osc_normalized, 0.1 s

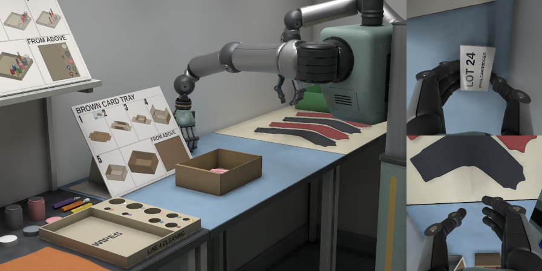R 550 -223 165, 0 0 -100, -98 -22 -1, 30, tips 0 -24 145, 23 23 147, 0 23 146, -23 23 147. L 725 179 20, 5 5 -100, 100 -3 4, 51, tips 0 36 145, 23 -32 146, 0 -32 146, -23 -32 146. Base. Camera -1010 1658 646, 71 -65 -25, -68 -74 -1

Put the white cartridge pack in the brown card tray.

[0.000, 0.000, 0.000, 0.000, 0.000, 0.000, 0.52, 0.000, 0.000, 0.000, 0.000, 0.000, 0.000, 0.000, 0.000, 0.000, 0.000, 0.000, 0.000, -0.009, -0.001, 0.000, 0.000, 0.000, 0.000, 0.43, 0.000, 0.000, 0.000, 0.000, 0.000, 0.000, 0.000, 0.000, 0.000, 0.000, 0.000, 0.000, 0.000, 0.000, 0.000]
